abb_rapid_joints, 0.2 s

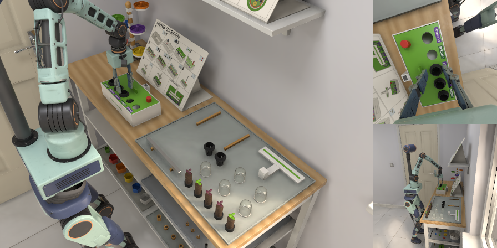R joints -61 28 -31 111 19 46 111, 391 269 129, 0 0 -100, -100 1 0, 46. Torso joints 408. Base. Camera -151 -935 1058, 44 60 -67, 80 -60 0
MoveAbsJ [-61.4,27.8,-30.5,111.0,19.3,46.2,110.8], vmax, fine, tool0;
g_MoveTo 45.9;
Set_torso [408.4];
Set_base [0.0,0.0,0.0];

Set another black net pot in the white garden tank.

MoveAbsJ [-58.1,24.3,-32.1,113.2,17.6,47.2,106.8], vmax, fine, tool0;
g_MoveTo 48.9;
Set_base [-0.2,0.0,0.0];
